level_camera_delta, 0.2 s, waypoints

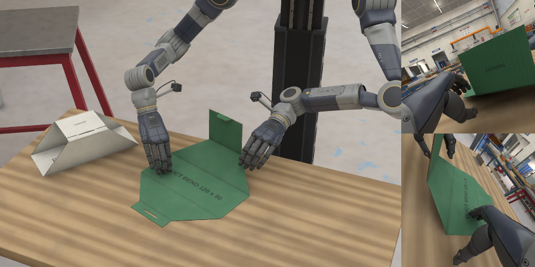R -141 1054 1425, -2 100 1, 38 2 -93, 96, tips 15 -12 123, 21 106 124, 4 106 125, -13 107 122, -28 104 102. L 103 1025 1357, -49 78 -39, 28 56 78, 44, tips 15 -17 124, 21 -76 125, 4 -77 125, -12 -77 122, -28 -80 110. Base. Camera 1071, -1 56 83, 100 2 0

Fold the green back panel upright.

R499511503506500501500t500500500i500500500m500496503 L499500499500500500501t500500500i500500500m500501500r500501500l500500500 B500500500
